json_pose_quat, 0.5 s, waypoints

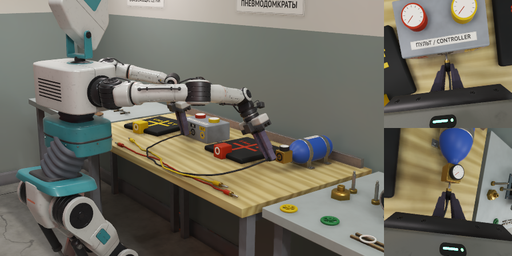R 554 -552 67, 20 -42 -88, -12 -91 41, 16. L 628 20 44, 26 -4 -97, -13 -99 0, 16. Base. Camera -1041 -1823 708, 66 71 -25, 73 -68 0
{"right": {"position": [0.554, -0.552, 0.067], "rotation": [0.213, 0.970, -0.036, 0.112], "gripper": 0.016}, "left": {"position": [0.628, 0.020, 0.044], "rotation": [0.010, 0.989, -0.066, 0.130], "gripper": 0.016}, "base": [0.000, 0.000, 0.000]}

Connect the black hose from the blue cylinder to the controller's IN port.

{"right": {"position": [0.585, -0.555, 0.067], "rotation": [0.214, 0.969, -0.036, 0.115], "gripper": 0.000}, "left": {"position": [0.659, 0.016, 0.044], "rotation": [0.010, 0.989, -0.065, 0.132], "gripper": 0.000}, "base": [-0.001, 0.000, 0.000]}
